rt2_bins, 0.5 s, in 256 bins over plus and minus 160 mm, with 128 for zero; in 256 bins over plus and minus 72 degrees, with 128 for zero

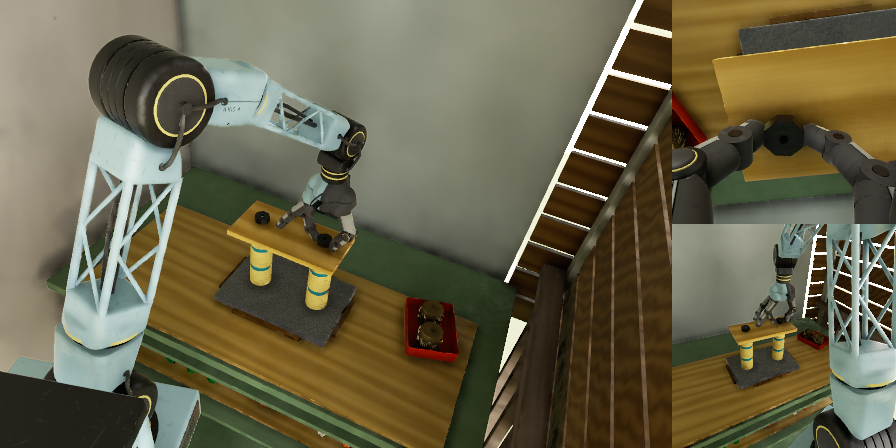R 570 -291 262, 0 1 -100, 44 90 0, 29, tips 0 -28 176, 30 109 169, 0 25 178, -30 109 168. Camera -345 -345 1062, 77 3 -64, 13 -98 12

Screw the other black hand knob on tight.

0 128 128 128 128 128 44 231 128 128 128 128 123 130 128 128 128 128 119 133
